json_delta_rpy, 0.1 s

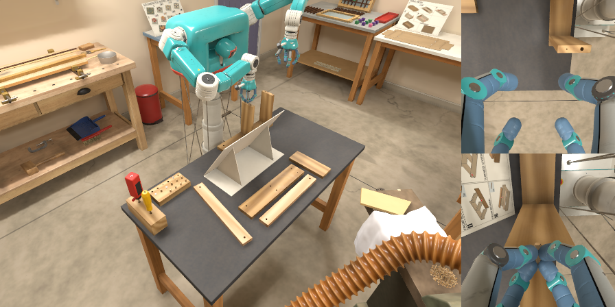R 324 -35 248, -1 0 -100, -69 72 1, 6, tips 0 -9 122, 10 0 122, 0 10 122, -10 0 122. L 412 154 425, -1 -1 -100, -72 -70 2, 56, tips 0 35 123, 34 0 123, 0 -34 123, -34 0 123. Base. Camera 1195 -1084 1033, -52 55 -65, 72 69 1

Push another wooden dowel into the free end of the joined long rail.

{"right": {"position": {"x": -0.5, "y": 1.0, "z": -2.6}, "grip": 0.00}}
